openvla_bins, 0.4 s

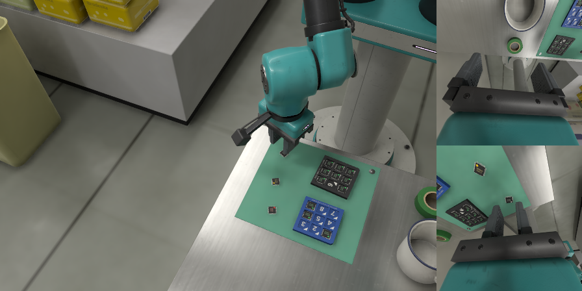R 135 -12 809, 12 55 82, -67 -57 47, 26. L 395 43 563, 7 58 81, -85 -39 36, 94. Camera 710, -8 -58 -81

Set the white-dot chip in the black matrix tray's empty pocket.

132 139 144 128 128 128 69 128 128 128 128 128 128 255
